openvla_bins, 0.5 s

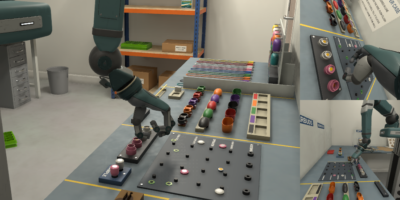R 12 99 908, 4 99 16, 96 -9 27, 10, tips 18 29 106, 18 65 107, 6 43 74. Camera 1227, 1 -95 -32

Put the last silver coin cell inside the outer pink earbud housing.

181 139 98 156 183 150 26 128 128 128 128 128 128 128 128 128
